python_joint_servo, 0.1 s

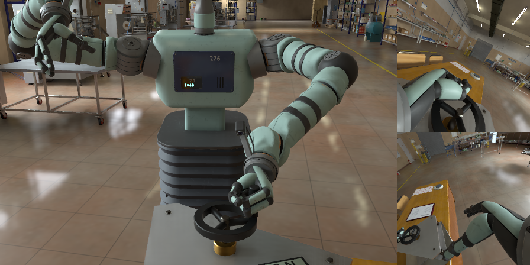R joints 65 90 -23 117 -119 89 -94, 493 -260 502, 32 70 -63, 74 -60 -30, 81, tips 13 -10 103, 18 89 104, 3 90 105. L joints 90 41 -100 76 4 -41 -152, 718 58 287, 55 -78 -29, -81 -58 0, 0, tips 29 -55 86, 17 -35 52, 5 -33 54. Torso joints 251. Camera 1241 37 601, -94 -5 -33, -5 100 -1
right.servo_j([1.134, 1.568, -0.401, 2.050, -2.080, 1.550, -1.644])
right.gripper.move(0.081)
right.move_thumb(0.013, -0.010, 0.103)
right.move_index(0.018, 0.089, 0.104)
right.move_middle(0.003, 0.090, 0.105)
left.servo_j([1.579, 0.714, -1.744, 1.332, 0.068, -0.720, -2.651])
left.gripper.move(0.000)
left.move_thumb(0.029, -0.055, 0.086)
left.move_index(0.017, -0.035, 0.052)
left.move_middle(0.005, -0.033, 0.054)
torso.move(0.251)

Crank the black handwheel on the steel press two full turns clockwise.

right.servo_j([1.133, 1.566, -0.403, 2.046, -2.081, 1.548, -1.647])
left.servo_j([1.586, 0.633, -1.756, 1.165, 0.050, -0.619, -2.663])
left.move_thumb(0.030, -0.055, 0.086)
left.move_index(0.017, -0.036, 0.050)
